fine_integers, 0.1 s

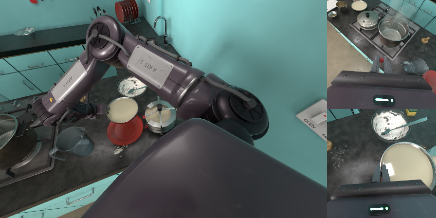R 571 -180 1014, 27 -56 -78, -82 -56 12, 3. L 519 304 1228, 68 6 -73, 10 -100 0, 11. Base. Head -53 55. Camera 101 -55 1549, 34 -47 -82, -80 -60 0
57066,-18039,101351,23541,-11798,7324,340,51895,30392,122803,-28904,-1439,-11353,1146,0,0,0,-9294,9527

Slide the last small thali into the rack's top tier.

55261,-17515,100189,23368,-11917,7193,43,51870,30319,122875,-28900,-1436,-11360,0,6,-4,-1,-9288,9525
